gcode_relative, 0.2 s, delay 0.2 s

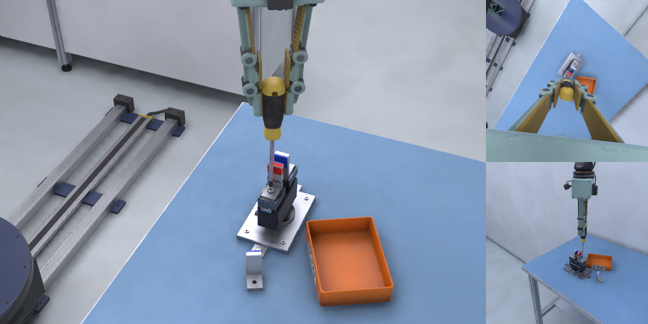R 953 -34 274, 0 0 -100, 88 47 0, 30. Camera 1259 -827 881, -31 69 -65, 92 40 -1

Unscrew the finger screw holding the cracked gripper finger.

G91 G1 X1.5 Y-0.2 Z-0.2 A0.3 B-0.1 C-17.9 S0.1
